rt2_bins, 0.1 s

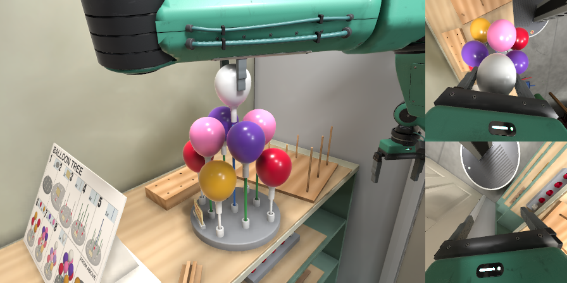R 202 -99 122, 0 0 -100, 50 87 0, 110. L 435 332 437, -1 0 -100, -99 15 1, 80. Base. Camera -136 722 569, 80 -45 -39, -51 -86 -5

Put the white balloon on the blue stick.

0 128 128 128 128 128 128 0 128 128 126 130 130 128 72 128 128 128
